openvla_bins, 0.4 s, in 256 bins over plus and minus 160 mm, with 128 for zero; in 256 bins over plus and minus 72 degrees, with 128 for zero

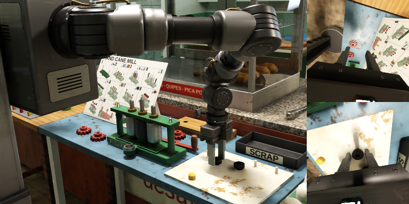R 201 179 1168, 5 95 29, 70 -24 68, 42. L -330 -119 1499, 4 95 29, 69 -24 68, 48. Base. Camera 557, -5 -95 -30

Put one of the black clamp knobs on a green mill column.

128 129 128 128 128 128 5 128 128 128 128 128 128 111 128 128 128
